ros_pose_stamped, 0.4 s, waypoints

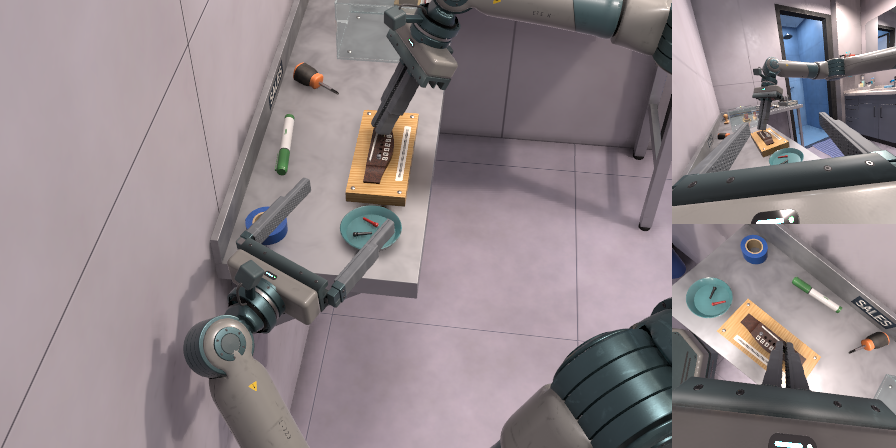R 748 151 56, 8 42 -90, 100 -7 6, 6. L 541 317 124, 47 -88 8, -88 -47 0, 128. Camera -264 670 1014, 64 -27 -72, -43 -90 -4
right_pose: {position: {x: 0.7477, y: 0.1513, z: 0.0555}, orientation: {x: -0.710, y: -0.669, z: -0.178, w: 0.129}}
right_gripper: {position: 0.0061}
left_pose: {position: {x: 0.5411, y: 0.3171, z: 0.1241}, orientation: {x: 0.580, y: -0.348, z: 0.632, w: 0.377}}
left_gripper: {position: 0.1280}

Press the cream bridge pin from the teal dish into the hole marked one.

right_pose: {position: {x: 0.7498, y: 0.1519, z: 0.0525}, orientation: {x: -0.818, y: -0.525, z: -0.197, w: 0.127}}
right_gripper: {position: 0.0002}
left_pose: {position: {x: 0.5412, y: 0.3172, z: 0.1240}, orientation: {x: 0.580, y: -0.348, z: 0.633, w: 0.377}}
